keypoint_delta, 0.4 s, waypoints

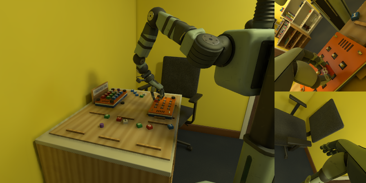R 606 188 1074, 0 100 0, -13 0 99, 81, tips 13 -10 103, 18 89 104, 3 90 105, -11 90 102. L 117 353 871, 0 100 0, -96 0 29, 17, tips 13 -23 104, 20 -53 106, 5 -53 105, -9 -36 47. Base. Camera 433, 0 33 94, 100 0 0

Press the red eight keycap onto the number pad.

R501500500499500500499500500 L504504506510500489481501497t502481493i498510497m500509496r500500500 B500500500
